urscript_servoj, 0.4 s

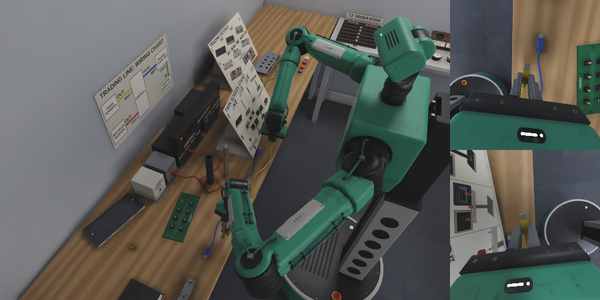R joints 90 25 -122 117 -107 81 0, 433 -149 64, 4 -33 -94, -99 -11 0, 14. L joints 73 66 -104 122 56 -85 147, 439 381 63, 5 32 -95, 99 -12 1, 14. Torso joints 676. Base. Camera 192 919 1192, 28 -60 -75, -91 -42 -1
servoj([1.5638, 0.4354, -2.1368, 2.0465, -1.8653, 1.4132, 0.0056]) # right
rq_move(223) # right
servoj([1.2752, 1.1446, -1.8120, 2.1258, 0.9756, -1.4797, 2.5637]) # left
rq_move(223) # left
set_torso([0.676])
set_base([0.000, 0.000, 0.0000])

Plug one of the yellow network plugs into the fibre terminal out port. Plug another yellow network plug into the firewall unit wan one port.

servoj([1.6847, 0.3836, -2.0672, 2.1076, -1.8039, 1.4628, -0.2149]) # right
rq_move(255) # right
servoj([1.3946, 1.1932, -1.7704, 2.2300, 1.0256, -1.5366, 2.2783]) # left
rq_move(255) # left
